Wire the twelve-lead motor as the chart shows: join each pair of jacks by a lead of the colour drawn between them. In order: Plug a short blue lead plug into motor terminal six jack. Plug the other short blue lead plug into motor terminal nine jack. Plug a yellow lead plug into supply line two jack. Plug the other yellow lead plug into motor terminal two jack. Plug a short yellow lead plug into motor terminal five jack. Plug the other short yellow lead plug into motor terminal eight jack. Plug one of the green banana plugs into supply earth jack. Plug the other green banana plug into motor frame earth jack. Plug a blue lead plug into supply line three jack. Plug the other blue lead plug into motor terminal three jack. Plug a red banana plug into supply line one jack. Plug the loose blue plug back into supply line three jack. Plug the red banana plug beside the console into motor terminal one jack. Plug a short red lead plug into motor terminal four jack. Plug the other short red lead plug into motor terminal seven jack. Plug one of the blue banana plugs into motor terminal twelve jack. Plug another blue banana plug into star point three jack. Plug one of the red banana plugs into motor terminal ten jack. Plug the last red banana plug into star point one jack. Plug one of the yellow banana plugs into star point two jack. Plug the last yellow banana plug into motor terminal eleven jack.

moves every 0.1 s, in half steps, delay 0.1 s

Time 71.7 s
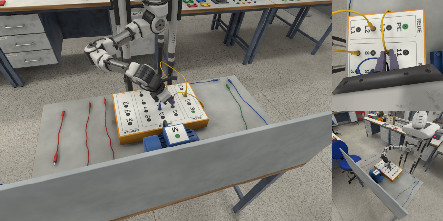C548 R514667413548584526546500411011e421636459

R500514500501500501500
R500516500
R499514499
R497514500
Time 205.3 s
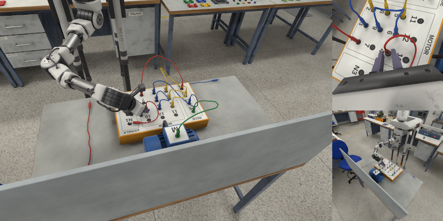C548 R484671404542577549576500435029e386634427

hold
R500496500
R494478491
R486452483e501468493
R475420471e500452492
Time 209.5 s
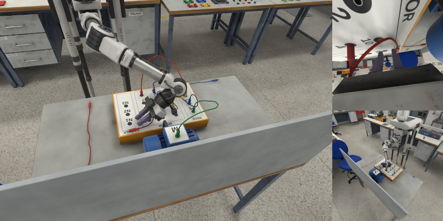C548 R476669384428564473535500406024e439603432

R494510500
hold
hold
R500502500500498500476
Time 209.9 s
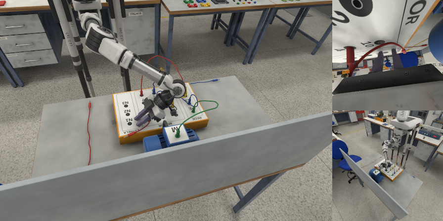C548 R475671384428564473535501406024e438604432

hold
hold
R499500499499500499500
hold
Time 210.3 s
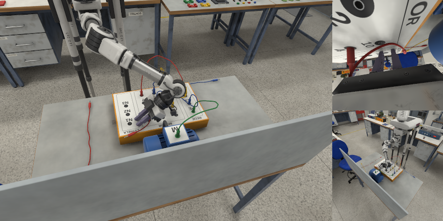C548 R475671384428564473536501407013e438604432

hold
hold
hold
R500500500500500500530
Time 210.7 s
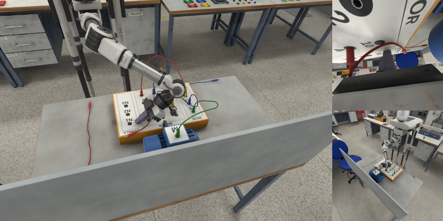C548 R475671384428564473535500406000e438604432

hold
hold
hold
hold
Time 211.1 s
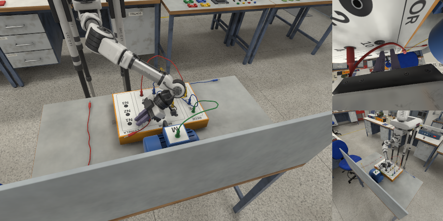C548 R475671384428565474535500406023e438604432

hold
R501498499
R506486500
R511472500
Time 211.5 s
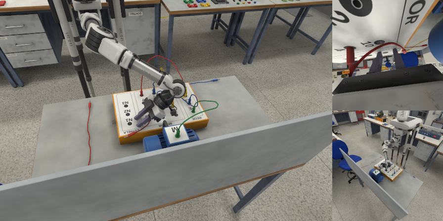C548 R475671384428565474535500406030e438604432

R514464500
R511468500
R508482500
hold
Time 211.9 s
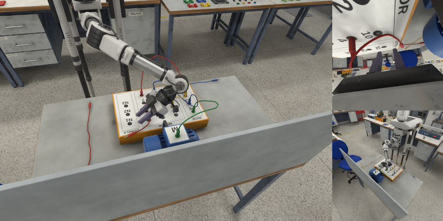C548 R478664384428565473535500406030e439601433

hold
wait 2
R497476491499494501500e497478503
R496456482499486501500
R492450466499470501500
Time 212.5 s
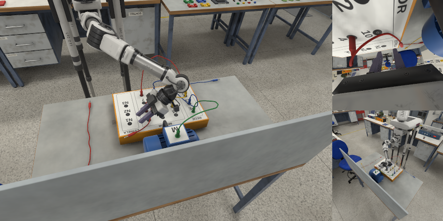C548 R478663384428564472536500407030e439600433

R488470453500454500500
R484498443499448501500
R485522448499454501500e452480491
R488540465499472501500e473500493
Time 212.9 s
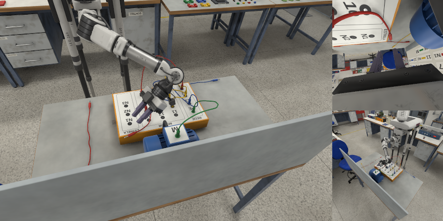C548 R476657375438563454560500420030e431592432

R492542483e492512494
R496530496
R499512499
hold
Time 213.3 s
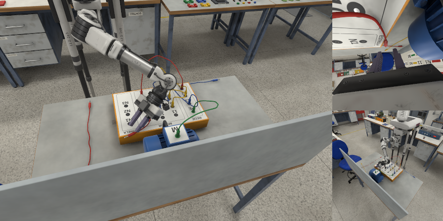C548 R474664370444563446569501428030e428593431

hold
hold
R496516496501502499494
R492532491501502496500
R489540489
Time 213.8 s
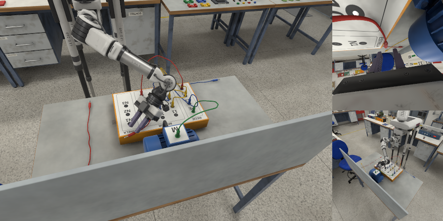C548 R473666370444563447569500427030e428594430

R489534491501500499500
R493520496
hold
hold
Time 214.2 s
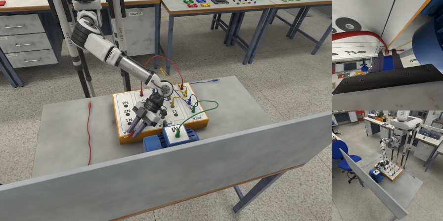C548 R472671368444564448569500427024e427598429

R500502500500500500476
hold
hold
hold
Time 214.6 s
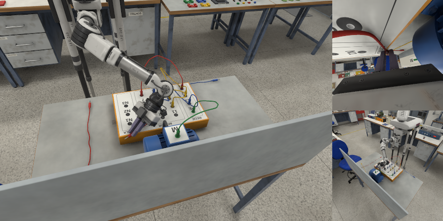C548 R472671369444564448568500427010e427598429

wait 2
R501474501
R503444509501502496500e490462507
R508412526510508487500e477444511
R514400543521514476500e470440512
R517406551529520466500e459448510
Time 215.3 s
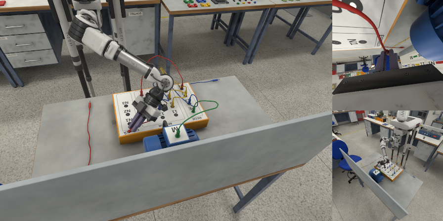C548 R472662371445567450567500426010e425592430

R518420552531522461500e455462505
R515434552532524455500e448474501
R514444551530526454500e441482499
R511450548529526452500e432488499
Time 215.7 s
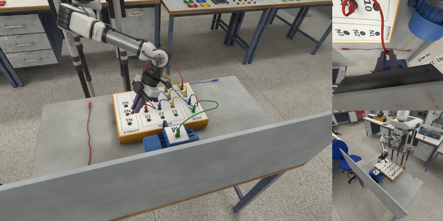C548 R476646381460588473556499417010e416583432

R511456548527526451500e424508494
R508462548526526449500e412526491
R505466548523526446500e405532492
R505472551520526446500
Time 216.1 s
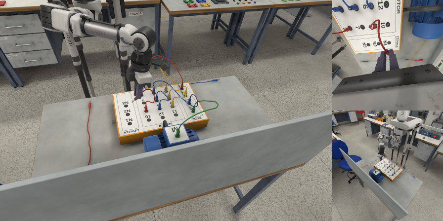C548 R478637391489599495540499408010e401584431

R504478555517526446500
R505488559515526446500
R505496562513526445500e385552520
R505514568510524445500e384564527
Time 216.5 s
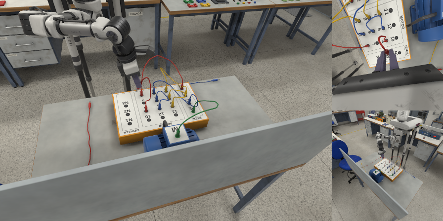C548 R479633402526597505523499403010e380591432

R504534567508524448500e389574533
R502570551505520456500e409588530
R500598531503514466500e433592526
R500608514503508480500e460580517
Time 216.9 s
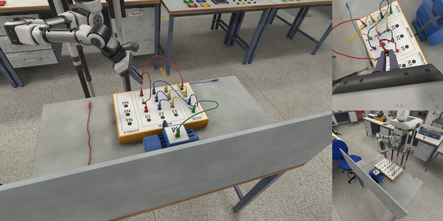C548 R479640414558582503506499400010e359604437

R501600504
R501580501
R500560500
R500532500
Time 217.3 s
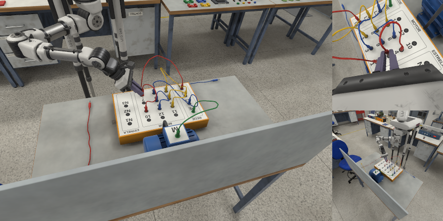C548 R480659416565576502503500400010e354618439

hold
R500500500
hold
hold
R501502501
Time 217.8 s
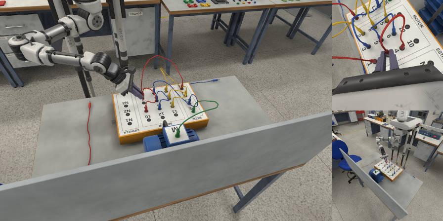C548 R480663416565576502503500400010e354620439

R501506504
R503510506
R501512504501500501500
R501512504
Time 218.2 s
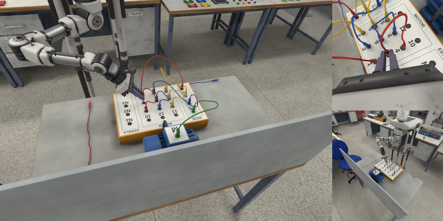C548 R480665417565576502503500400010e354621439

R500512503e500498500
R501512501e500500500
R500512500
R500514500
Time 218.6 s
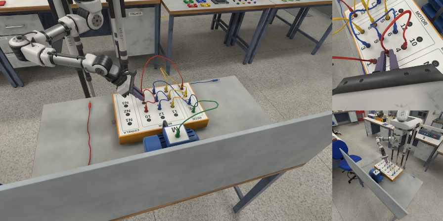C548 R480667417564577502503501400010e354621439

R500514500
R500512500
R500514500
R499518499
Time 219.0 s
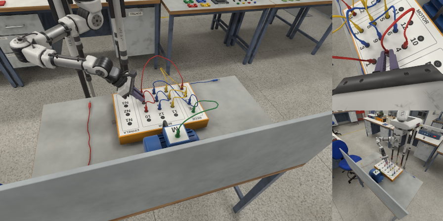C548 R480669417565576502503501400010e354622439

R499520499
R499518499
R500522500
R500526500
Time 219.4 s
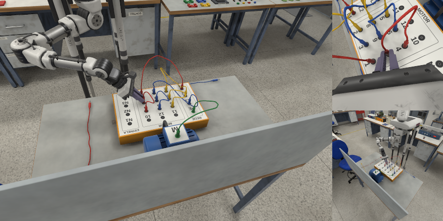C548 R480670417565576502503500400010e354624440

R500528500
R499528499e503498497
R499530499
R501502499501500501500
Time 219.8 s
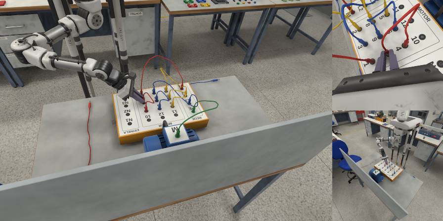C548 R480671417566575502503500400010e353625440

R501502499501500504500
hold
hold
hold
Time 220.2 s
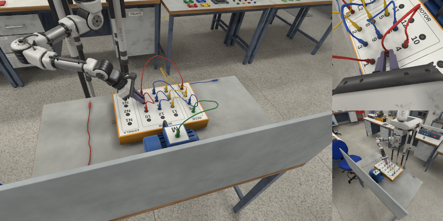C548 R480671417565576502503501400010e354624439

hold
R500502500500500503500
hold
hold
hold
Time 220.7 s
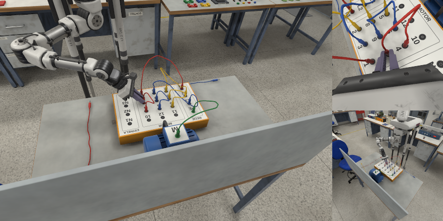C548 R480671417565576502503501400010e354624439

R500500500500500503520
hold
hold
R500500500500500500500
hold
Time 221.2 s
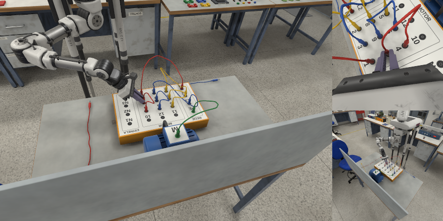C548 R480671417564577502503501400015e354623439

hold
R499494501
R487474501
R473448501
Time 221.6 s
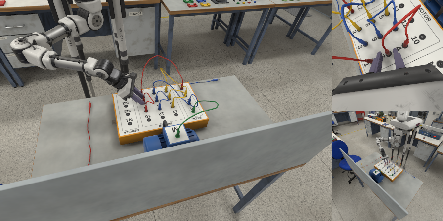C548 R480671417564577502503501400030e354623439

R453422509500500503500
R439412526500498506500
R427430560500496511500e443442548
R424464588498494516500e442446555
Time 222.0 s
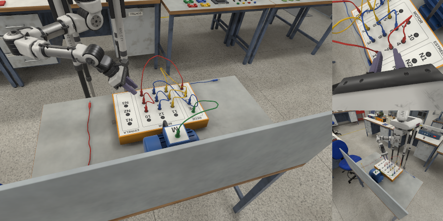C548 R470656421562578502503500400030e348617444

R435502608500494520500e453452549
R458534611498494521500
R501570592500494520500
R536594568500494517500
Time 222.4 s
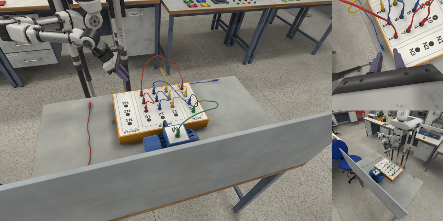C548 R459657441552586503507500400030e338608453

R551600543501496513500e573502434
R544592527500498508500e568516444
R530572513e546526464
R518554507
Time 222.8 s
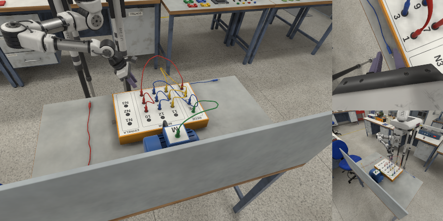C548 R467676449544589504509500400030e350608442

R507532501500500500500
hold
hold
hold
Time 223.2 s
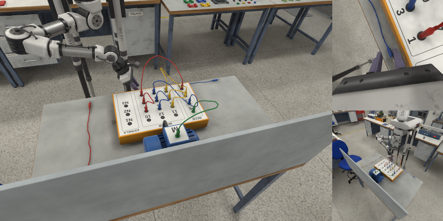C548 R469681450544589504509500400030e354612439

hold
R500516497500498500495
R503532494
R504538496
R506532500
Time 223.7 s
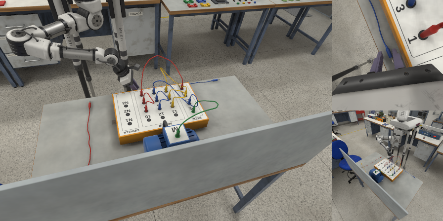C548 R469685449544589505510500401025e354614439

R504520501
hold
hold
R500500500500500500475
hold
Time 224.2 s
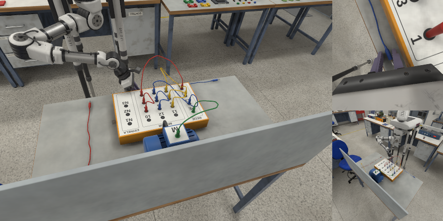C548 R470689449544589505510500401025e355617438

hold
hold
hold
hold
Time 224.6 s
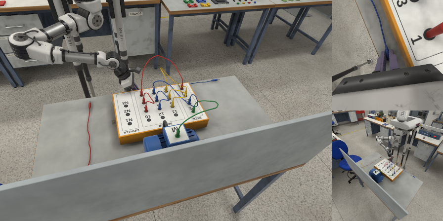C548 R470689449544589505510500401010e355617438

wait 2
R484478496
R468458490e466462525
R442452481
R424464477
R408480472
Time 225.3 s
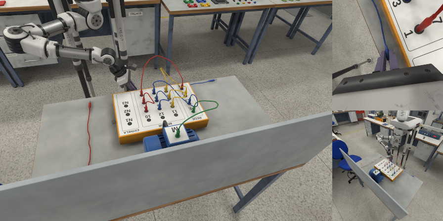C548 R464682447544589505510500401010e349612443

R406490469e420488584
R406496469e427492586
R404498468499500501500e434496587
R404498468497498500500e443504587
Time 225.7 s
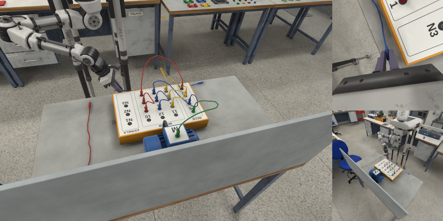C548 R445679441545589505510501401010e332610460

R404498468499494501500e453506580
R407498468500490500500e461510572
R406500467500488500500e468512565
R407500462500486500500e477512551
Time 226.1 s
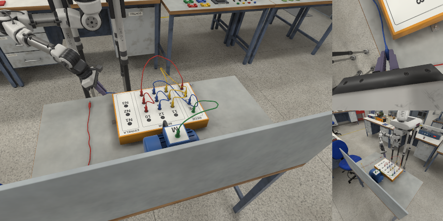C548 R426679435545589506514500401010e322611476

R407502460499486501500e484514541
R410502454499484501500e488512528
R413502451499484501500e496512513
R416500448500484500500
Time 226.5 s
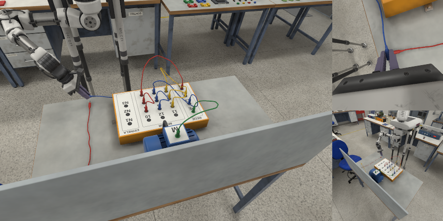C548 R408679427544589510523500403010e318614485

R417506447500486500500
R417510447500488500500e502512490
R420514447499490501500e504506487
R428526453499492501500e504512487
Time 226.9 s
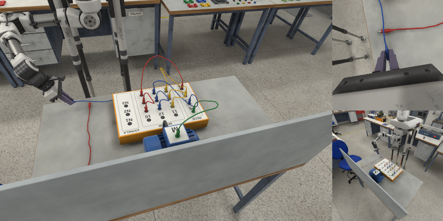C548 R391680416543589515533500406010e318617485

R441534460
R461538474
R479534487
R493522496
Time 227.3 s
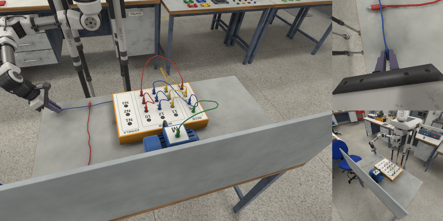C548 R379686408543589517536500407010e319621482

R499508499500500500520
hold
hold
hold
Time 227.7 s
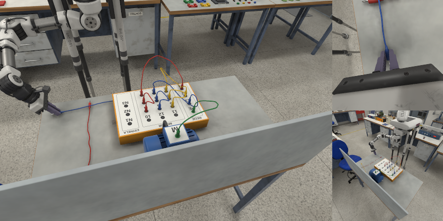C548 R378689408543589517537500407010e320622482

hold
hold
hold
hold
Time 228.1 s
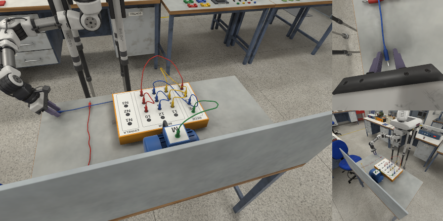C548 R378688408543589517537500407030e320622482

R499474499499500501500e499480501
R496452499497500508500e497458503
R496448499491500525500e500434500
R500464503484500544500e506418494
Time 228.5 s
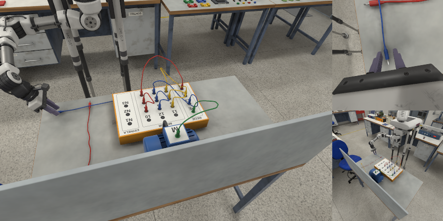C548 R378684408541590516537500407030e319619482

R504474504478500555500e516406485
R504478504478500558500e523402480
R504482504480500556500e533410468
R507486504480500556500e540424458
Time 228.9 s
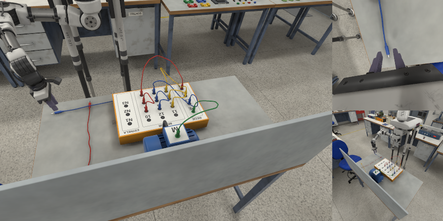C548 R378678408508600503537500407030e322601480

R508488506478500558500e537458449
R508488509478502558500e540476441
R508492509480502556500e542500431
R508498509480502556500e554502421
